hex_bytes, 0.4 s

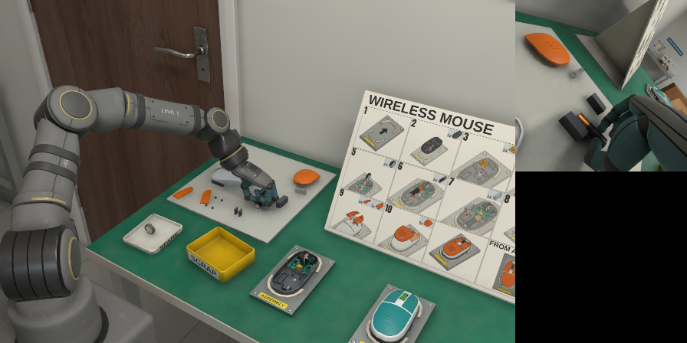R -11 747 988, 0 100 0, 89 0 -46, 4, tips 15 26 90, 16 48 92, 6 36 59. Base. Camera 756, -1 55 83, 100 2 0

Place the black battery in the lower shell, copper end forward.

7FC803778800800800FFF80080080080080080080180E7D1800800800
